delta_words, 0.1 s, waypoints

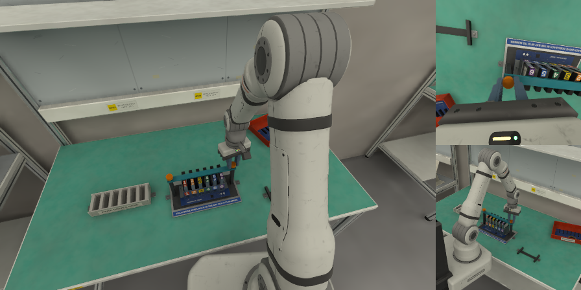R 59 630 489, 0 100 -1, -90 0 -44, 23. Base. Camera 775, 0 73 68, 100 0 0

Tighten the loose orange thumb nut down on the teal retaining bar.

R right 0 cw 1 open 10 B500500500
